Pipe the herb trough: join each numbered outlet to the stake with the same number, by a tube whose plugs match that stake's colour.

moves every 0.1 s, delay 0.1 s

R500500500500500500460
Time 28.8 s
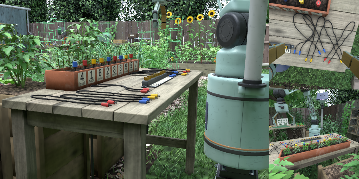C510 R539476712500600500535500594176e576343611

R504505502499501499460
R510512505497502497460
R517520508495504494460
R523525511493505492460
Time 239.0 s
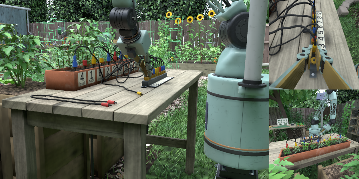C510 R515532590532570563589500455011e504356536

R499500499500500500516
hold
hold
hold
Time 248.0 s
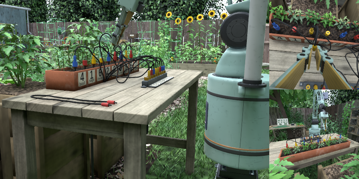C510 R475493601457587524538494592011e575325548

R481490544504486511500
R481496542503485510500
R482505536502484509500
R483510531502483508500
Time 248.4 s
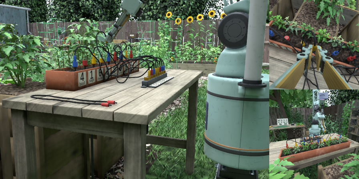C510 R466492618440578515517494598011e570327561

R486515524500483507500
R489520518498483505500
R493522512497483504500
R496522508496484503500
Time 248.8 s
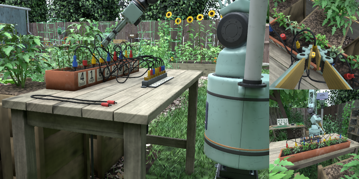C510 R460500627432573494487496599011e558337587

R498520505496486502500
R499516503497489501500
R499509501499494501500
R500503500
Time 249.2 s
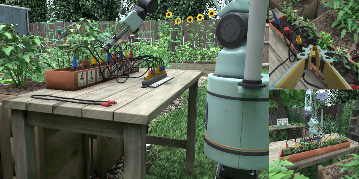C510 R459506629432571479470500595011e553344600

hold
hold
R500503500
R500507500
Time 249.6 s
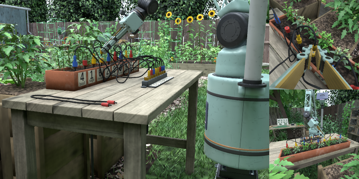C510 R460507629432571480471500596011e552344600

R500508500
R500507500
R500506500
R500505500500500499500
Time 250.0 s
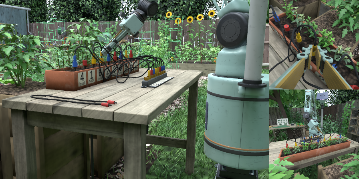C510 R460510629432571480471500596011e551346602

R500503500
hold
hold
hold
